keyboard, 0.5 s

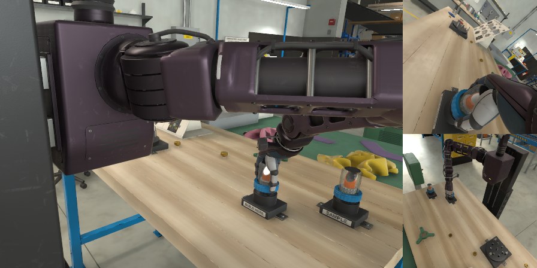R 170 308 639, 0 100 -1, -22 1 98, 53, tips 13 6 105, 18 72 105, 3 72 105, -11 66 102, -24 68 91. Base. Camera 380, 1 29 96, 100 -4 0

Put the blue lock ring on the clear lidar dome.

> d1 r1 e47 x15
